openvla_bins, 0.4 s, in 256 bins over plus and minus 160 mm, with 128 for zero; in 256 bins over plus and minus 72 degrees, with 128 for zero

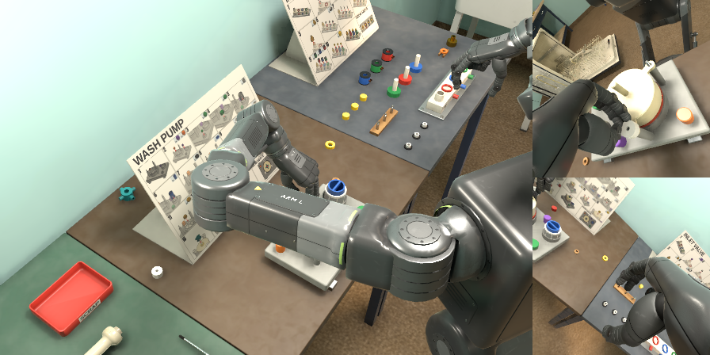R 475 -206 1285, -1 69 72, -90 -32 29, 62, tips 15 9 124, 24 85 126, 6 85 125, -10 40 66, -22 39 60. L 72 53 1299, 0 69 73, -92 -29 27, 0, tips 5 -49 117, 23 -59 125, 7 -56 125, -10 -43 56, -22 -42 51. Base. Camera 1927, 1 -69 -72

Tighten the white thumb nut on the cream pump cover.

127 128 128 128 128 128 164 128 128 128 128 128 128 128 128 128 128 128 128 128 128 128 127 119 119 128 128 128 33 124 148 136 130 117 131 129 114 133 128 130 136 128 130 133 128 128 128
